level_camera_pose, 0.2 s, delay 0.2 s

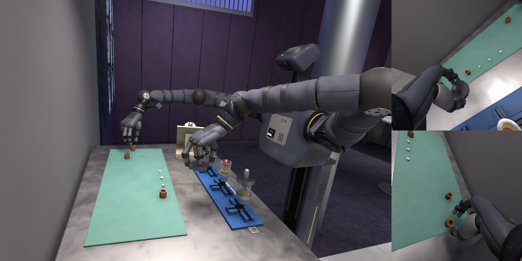R -273 365 1034, 0 100 0, -43 0 -90, 31, tips 15 24 124, 24 70 125, 6 69 126, -10 40 66, -22 39 60. L 34 289 654, -1 100 0, 97 1 22, 45, tips 15 -16 124, 24 -76 125, 6 -75 125, -10 -43 56, -22 -42 51. Base. Camera 1281, 2 27 96, 100 -8 0
R432591509500600500457500410031t500500500i500500500m500500500r500500500l500500500 L508572413499600500597501522045t500500500i500500500m500500500r500500500l500500500 B500500500

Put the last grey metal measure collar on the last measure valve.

Ri500499500r500500501 L527568428500600501598500518030t501484497i499508499m500508498
